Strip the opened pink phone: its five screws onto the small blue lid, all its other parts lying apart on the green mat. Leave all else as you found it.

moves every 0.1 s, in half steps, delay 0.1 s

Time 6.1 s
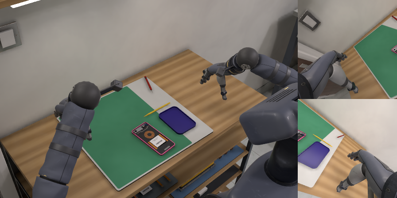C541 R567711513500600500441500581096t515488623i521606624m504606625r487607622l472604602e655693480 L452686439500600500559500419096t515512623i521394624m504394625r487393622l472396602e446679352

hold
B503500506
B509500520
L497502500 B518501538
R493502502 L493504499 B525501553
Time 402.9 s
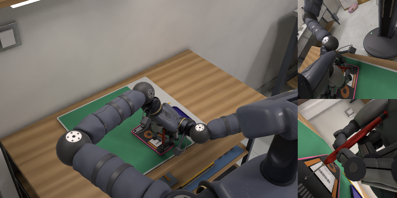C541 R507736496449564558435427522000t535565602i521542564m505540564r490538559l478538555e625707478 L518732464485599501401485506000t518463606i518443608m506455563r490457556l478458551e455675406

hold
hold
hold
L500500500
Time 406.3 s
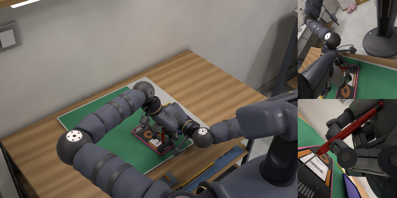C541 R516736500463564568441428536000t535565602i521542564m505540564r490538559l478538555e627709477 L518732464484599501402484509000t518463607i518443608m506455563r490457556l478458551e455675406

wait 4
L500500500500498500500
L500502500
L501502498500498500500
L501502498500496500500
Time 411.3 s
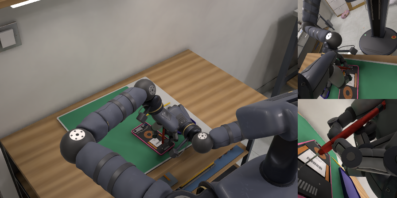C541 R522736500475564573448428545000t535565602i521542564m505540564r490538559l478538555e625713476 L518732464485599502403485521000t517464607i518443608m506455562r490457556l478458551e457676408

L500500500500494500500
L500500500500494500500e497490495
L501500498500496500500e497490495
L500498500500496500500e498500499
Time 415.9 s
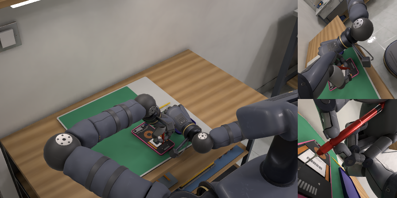C541 R522736500475564573448428545000t535565602i521542564m505540564r490538559l478538555e625713476 L517732463490599489429485431000t517464606i519443607m506455562r490457556l478458551e450668397

L498504499500472500500
L498504499500472500500t501492496i501505498e503486500
L498504499499472502500
L500504500499472502500
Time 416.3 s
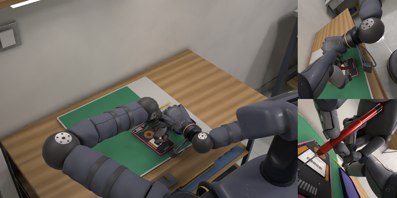C541 R522736500475564573448428545000t535565602i521542564m505540564r490538559l478538555e625713476 L517732463493599487445485418000t517464606i519443607m506455562r490457556l478458551e450666396

L500504500500472500500
L498504499500472500500
L498504499500472500500
L500504500499472502500
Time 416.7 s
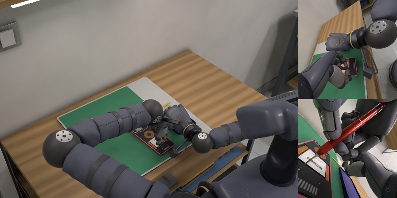C541 R522736500475564573448428545000t535565602i521542564m505540564r490538559l478538555e625713475 L517732463496599486463485408000t517464606i519443607m506455562r490457556l478458551e450664396

L500504500499472502500
L498504499500470500500
L498504499500470500500e506492508
L498504499500474500500
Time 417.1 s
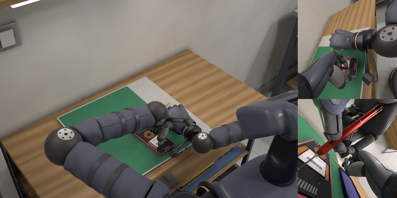C541 R522736500475564573448428545000t535565602i521542564m505540564r490538559l478538555e625713475 L517732463499599485484485402000t517464606i519443607m506455562r490457556l478458551e451664397

L501504498499480502500
L500504500499486502500
L500504500500492500500
hold
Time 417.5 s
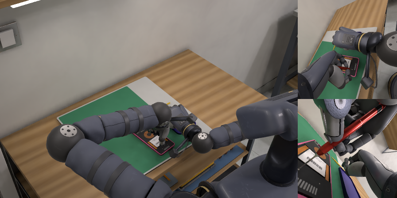C541 R522736500475564573448428545000t535565602i521542564m505540564r490538559l478538555e625713475 L517732463501599485497485401000t517464606i519443607m506455562r490457556l478458551e452662399

hold
hold
hold
hold
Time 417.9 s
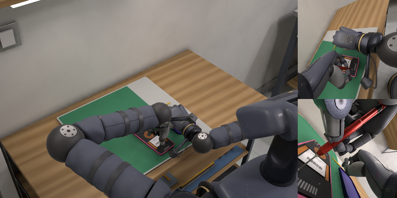C541 R522736500475564573448428545000t535565602i521542564m505540564r490538559l478538555e625713475 L517732463501599485498485401000t517464606i519443607m506455562r490457556l478458551e452662399

hold
L500504500500494500500
L498504499500488500500
L498504499499480502500
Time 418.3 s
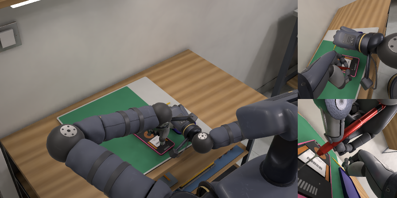C541 R522736500475564573448428545000t535565602i521542564m505540564r490538559l478538555e625713475 L517732463502599485501485401000t517464606i519443607m506455562r490457556l478458551e453662399

L500504500497474500500
L500504500498472499500
L498504499500470500500
L500504497499470502500e516490518
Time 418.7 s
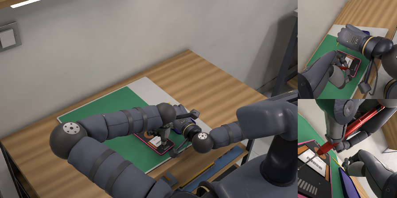C541 R522736500475564573448428545000t535565602i521542564m505540564r490538559l478538555e625713475 L517732463505599486522485404000t517464606i519443607m506455562r490457556l478458551e454662402

L501504498499472502500
L500504500500472500500
L498504499500470500500
L500504497499470502500
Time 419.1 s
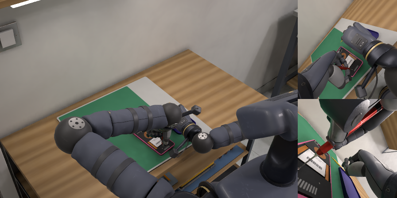C541 R522736500475564573448428545000t535565602i521542564m505540564r490538559l478538555e625713476 L517732463508599487540485410000t517464606i519443607m506455562r490457556l478458551e456661404

L501504498499470502500
L500504500500470500500
L498504499500472500500
L500504497499472502500
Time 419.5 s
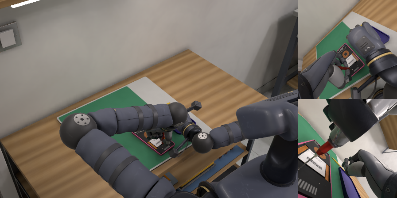C541 R522736500475564573448428545000t535565602i521542564m505540564r490538559l478538555e625713476 L518732463511599489559485421000t517464606i519443607m506455562r490457556l478458551e459661408

L501504498497470500500e517496520
L500504500498470499500
L501504498500472500500
L501504498499470502500
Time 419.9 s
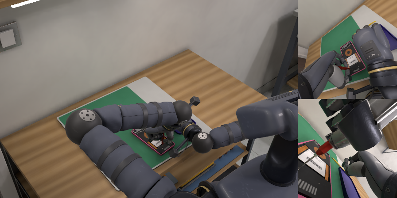C541 R522736500475564573448428545000t535565602i521542564m505540564r490538559l478538555e625713476 L518732463513599491575484435000t517464606i519443607m506455562r490457556l478458551e462660411

L500504500499470502500
L500504500500472500500
L501504498500472500500
L501504498497470500500e516498516
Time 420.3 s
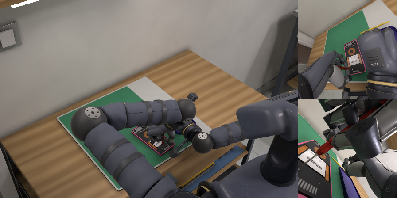C541 R522736500475564573448428545000t535565602i521542564m505540564r490538559l478538555e625713475 L518732463514599494587485453000t517464606i519443607m506455562r490457556l478458551e465661414

L500504500497470500500
L500504500500470500500
L501504498500470500500
L501504498500472500500
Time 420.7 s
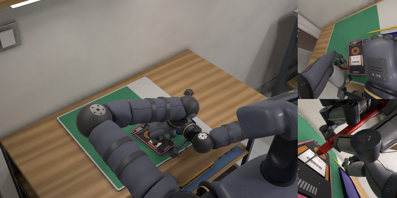C541 R522736500475564573448428545000t535565602i521542564m505540564r490538559l478538555e625713475 L518732463515599498595485473000t517464606i519443607m506455562r490457556l478458551e468661417

L501504498499472502500
L500504500497470500500
L500504500498470499500
L501504498500472500500e511502509
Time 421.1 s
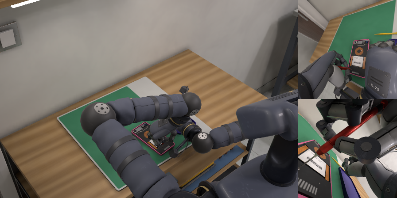C541 R522736500475564573448428545000t535565602i521542564m505540564r490538559l478538555e625713475 L518732463516599500599484495000t517464606i519443607m506455562r490457556l478458551e470662420

L501504498500472500500e518486510
L500504500500478500500
L500504500500486500500e512486505
hold
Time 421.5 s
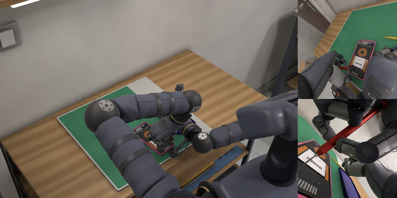C541 R522736500475564573448428545000t535565602i521542564m505540564r490538559l478538555e625713476 L518732463515599504598484512000t517464606i519443607m506455562r490457556l478458551e473661421

L500504500497498500500
hold
hold
L500504500500500500500
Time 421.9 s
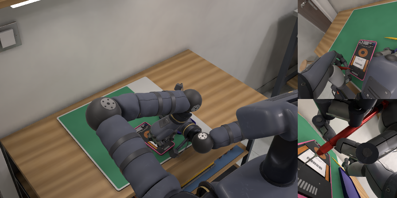C541 R522736500475564573448428545000t535565602i521542564m505540564r490538559l478538555e625713476 L518732463515599503598485514000t517464606i519443607m506455562r490457556l478458551e474659421

hold
L500500500
L500498500
L500496500
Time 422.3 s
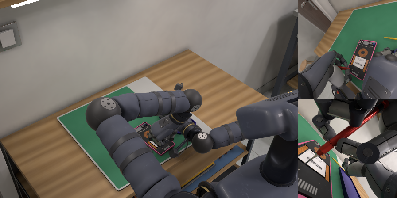C541 R522736500475564573448428545000t535565602i521542564m505540564r490538559l478538555e625713476 L518732463515599504598485514000t517463606i519443608m506455562r490457556l478458551e474659421

L500494500
L500492500
L500492500
hold
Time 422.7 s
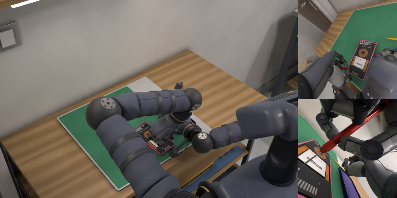C541 R522736500475564573448428545000t535565602i521542564m505540564r490538559l478538555e625713476 L518731463515599503598485514000t517463606i519443608m506455562r490457556l478458551e474659421

hold
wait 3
L500502500500514500500
L500502500500532500500
L497500500500552500500
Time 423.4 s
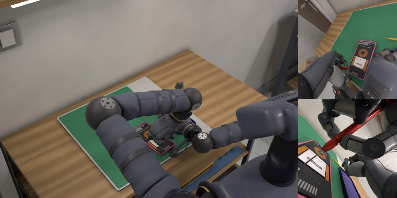C541 R522736500475564573448428545000t535565602i521542564m505540564r490538559l478538555e625713476 L518731463515599503598485510000t517463606i519443608m506455562r490457556l478458551e473658421

L497498500500570500500e476486475
L497498500500586500500
L499498502500594500500
L499498502500598500500e454498452
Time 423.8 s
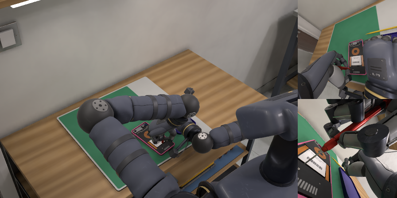C541 R522736500475564573448428545000t535565602i521542564m505540564r490538559l478538555e625713476 L518731463515599495591485461000t517463606i519443608m506455562r490457556l478458551e468657416

L500500500500598500500
L502500501500598500500
L502500501500600500500e457514449
L500500500500600500500
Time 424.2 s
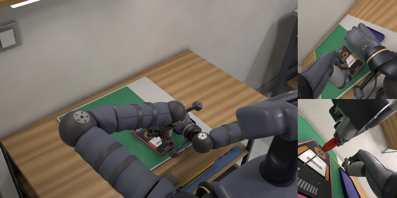C541 R522736500475564573448428545000t535565602i521542564m505540564r490538559l478538555e625713476 L518731463507599486541484410000t517463606i519443608m506455562r490457556l478458551e458658405

L500500500500598500500
L500500503500592497500e480512471
L500500503500588497500t502492495i501505498
L502498501500586500500
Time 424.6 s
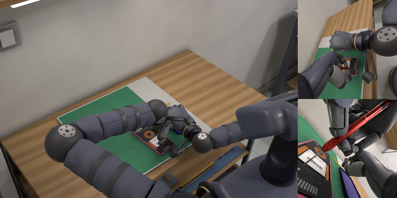C541 R522736500475564573448428545000t535565602i521542564m505540564r490538559l478538555e625713476 L517731463496599484470484406000t517463606i519443608m506455562r490457556l478458551e452661397

L502498501502586501500
L502500501500588500500e497552513
L501502498500594500500
L501502498500594500500
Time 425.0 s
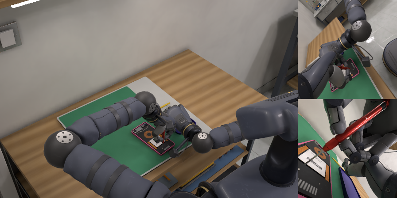C541 R522736500475564573448428545000t535565602i521542564m505540564r490538559l478538555e625713476 L517730463488599490419484443000t518463606i519443608m506455562r490457556l478458551e451668398

L503500500500584500500
L503500500500566500500
L502500501500546500500
L500502500500528500500
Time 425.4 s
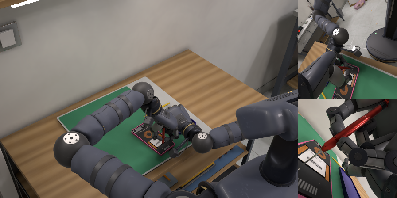C541 R522736500475564573448428545000t535565602i521542564m505540564r490538559l478538555e625713476 L518731464484599499401484500000t518463606i519443608m506455562r490457556l478458551e454675405

L498504499500514500500e505498507
L501504498500504500500
L500502500500498500500
L500502500500494500500
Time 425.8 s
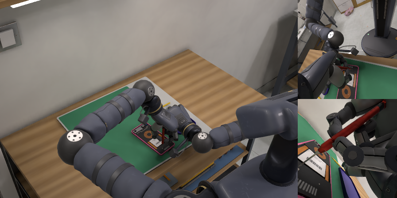C541 R522736500475564573448428545000t535565602i521542564m505540564r490538559l478538555e625713475 L518731464485599501402485513000t518463606i519443608m506455562r490457556l478458551e456675407

L500502500500492500500
L500500500500494500500
L500500500500494500500
L500500500502494501500
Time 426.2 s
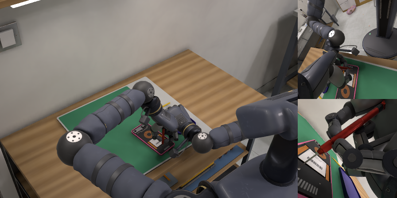C541 R522736500475564573448428545000t535565602i521542564m505540564r490538559l478538555e625713475 L518732464485599500402485509000t518463606i519443608m506455562r490457556l478458551e455676406

hold
L500498500500498500500
hold
hold
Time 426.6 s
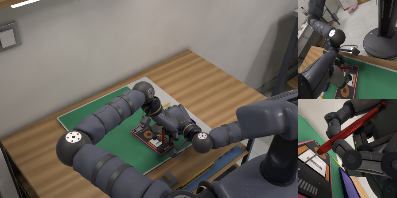C541 R522736500475564573448428545000t535565602i521542564m505540564r490538559l478538555e625713475 L518732464484599500401484506000t518463606i519443608m506455562r490457556l478458551e455675406

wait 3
L500500500500498500500
L500500500500494500500
L499500502500494500500t500493496
L499500502500494500500
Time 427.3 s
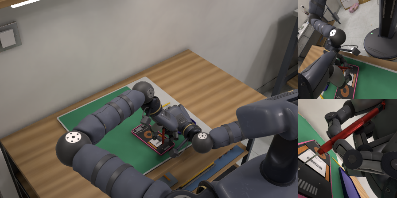C541 R522736500475564573448428545000t535565602i521542564m505540564r490538559l478538555e625713475 L518732464484599500401484504000t518463606i519443608m506455562r490457556l478458551e455675405

L500500500500494500500
L500500500500496500500
hold
L500500500500498500500
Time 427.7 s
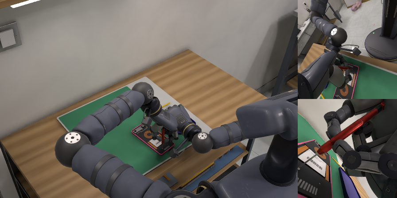C541 R522736500475564573448428545000t535565602i521542564m505540564r490538559l478538555e625713475 L517732464484599499401484500000t518463606i519443608m506455562r490457556l478458551e455675405

hold
hold
hold
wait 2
L501498498503510500500
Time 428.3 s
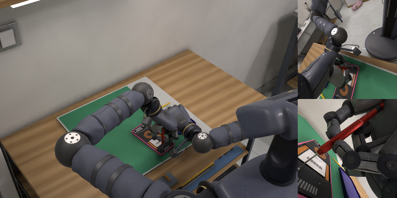C541 R522736500475564573448428545000t535565602i521542564m505540564r490538559l478538555e625713475 L517732464484599499401484499000t518463606i519443608m506455562r490457556l478458551e454675405

L503496500504518501500
L503496500502514501500
L501498498500508500500
L500502500500502500500
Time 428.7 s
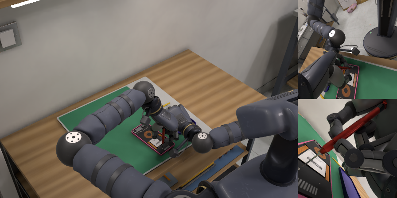C541 R522736500475564573448428545000t535565602i521542564m505540564r490538559l478538555e625713475 L518731464484599502402484508000t518463606i519443608m506455562r490457556l478458551e455676406

L500502500500496500500
L500502500500494500500
L500500500500494500500
L498500499500494500500
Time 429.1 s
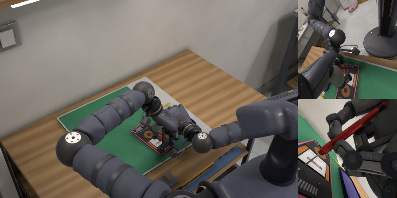C541 R522736500475564573448428545000t535565602i521542564m505540564r490538559l478538555e625713475 L518732464484599502401484506000t518463606i519443608m506455562r490457556l478458551e455676406

L498500499500494500500
L500500500500494500500
hold
hold
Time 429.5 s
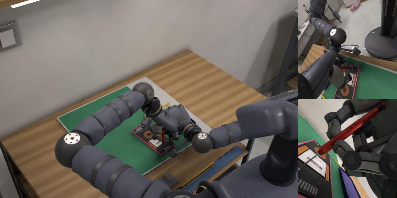C541 R522736500475564573448428545000t535565602i521542564m505540564r490538559l478538555e625713475 L518732464484599501401484502000t518463606i519443608m506455562r490457556l478458551e454676405

hold
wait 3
L501500498500498500500e498492496
L501500498500496500500t501493497i501506497
L500498500500496500500
